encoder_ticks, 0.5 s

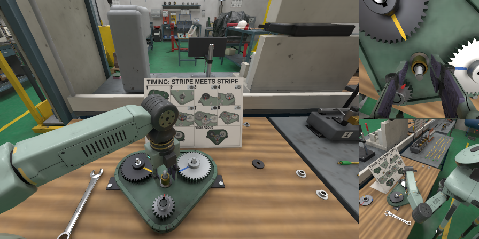R joints -95 106 71 132 65 93 -89, 523 132 52, 0 0 -100, 75 -67 0, 43. Torso joints 587. Base. Camera 242 20 484, 80 18 -57, 22 -98 0
972,3256,2853,3555,2789,3102,1031,43,587,0,0,2048

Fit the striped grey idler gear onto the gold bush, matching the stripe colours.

972,3276,2811,3526,2748,3128,1041,43,587,0,0,2048
